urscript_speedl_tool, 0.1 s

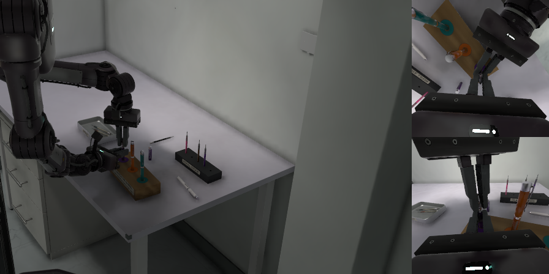R -224 922 1538, 56 20 80, 82 0 -57, 9. L -225 887 1537, 0 100 0, -99 0 16, 9. Base. Camera 998, 3 48 87, 100 -6 0

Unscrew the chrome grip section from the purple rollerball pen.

speedl(in_tool([0.000, 0.000, 0.000, 0.00, 0.00, 0.00]), a=5) # right
rq_move(255) # right
speedl(in_tool([0.000, 0.000, 0.000, 0.00, 0.00, -2.23]), a=5) # left
rq_move(255) # left
set_base([0.000, 0.000, 0.00])
